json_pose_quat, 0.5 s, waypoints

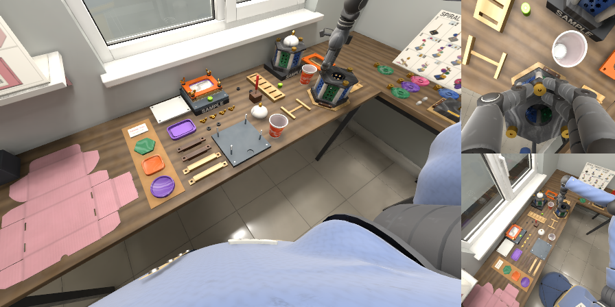R 870 -648 154, 0 -1 -100, 73 -69 1, 15, tips 0 -20 176, 15 18 178, -15 18 178. Base. Camera 127 -22 649, 55 -10 -83, -19 -98 0
{"arm": {"position": [0.870, -0.648, 0.154], "rotation": [0.003, 0.918, 0.396, 0.000], "gripper": 0.015, "thumb": [0.000, -0.020, 0.176], "index": [0.015, 0.018, 0.178], "middle": [-0.015, 0.018, 0.178]}, "base": [0.000, 0.000, 0.000]}

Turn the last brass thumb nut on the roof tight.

{"arm": {"position": [0.853, -0.591, 0.176], "rotation": [0.006, 0.846, 0.532, -0.001], "gripper": 0.072, "thumb": [0.000, -0.052, 0.176], "index": [0.015, 0.050, 0.178], "middle": [-0.015, 0.051, 0.178]}}
